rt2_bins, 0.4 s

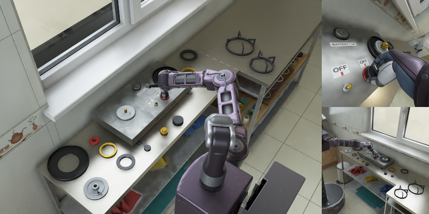R 548 -447 86, 2 -1 -100, 54 -84 1, 29, tips 12 15 104, 20 57 105, 5 57 104, -9 36 47, -18 35 43. Base. Camera -134 456 1232, 41 -53 -74, -79 -62 0

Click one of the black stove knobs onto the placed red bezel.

0 129 129 149 127 128 130 86 128 112 129 128 141 129 128 141 130 128 127 131 128 127 130 128 128 128
